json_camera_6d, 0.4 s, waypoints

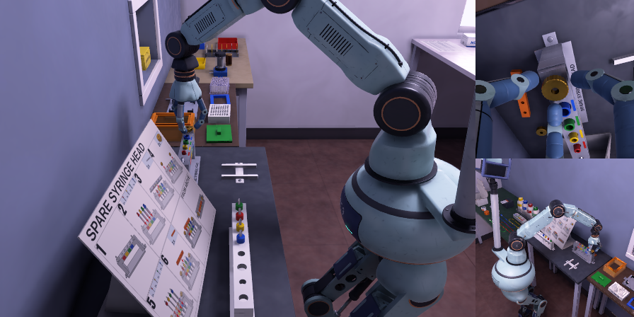R -156 -103 1239, -1 87 49, 71 35 -61, 39, tips 0 -28 146, 24 14 146, -24 14 146. Base. Camera 1452, 1 -87 -49
{"arm": {"position": [-0.156, -0.103, 1.239], "rotation": [0.701, -0.342, 0.626, 0.713, 0.346, -0.610], "gripper": 0.039, "thumb": [0.000, -0.028, 0.146], "index": [0.024, 0.014, 0.146], "middle": [-0.024, 0.014, 0.146]}, "base": [0.000, 0.000, 0.000]}

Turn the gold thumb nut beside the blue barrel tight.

{"arm": {"position": [-0.156, -0.102, 1.239], "rotation": [0.674, -0.357, 0.647, 0.739, 0.333, -0.586], "gripper": 0.038, "thumb": [0.000, -0.026, 0.146], "index": [0.022, 0.013, 0.146], "middle": [-0.022, 0.013, 0.146]}, "base": [0.000, 0.000, 0.000]}
